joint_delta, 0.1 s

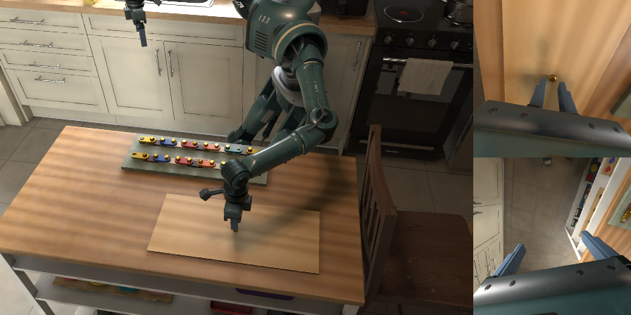R joints 112 33 -99 79 -73 97 -135, 525 -185 269, 0 0 -100, 0 100 0, 110. L joints 42 75 -41 67 -101 87 -41, 412 610 54, 0 0 -100, -47 -88 0, 24. Torso joints 385. Base. Camera 639 1299 1043, -23 -67 -71, -95 32 0

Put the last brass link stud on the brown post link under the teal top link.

L495497498496500492499500 B500500500
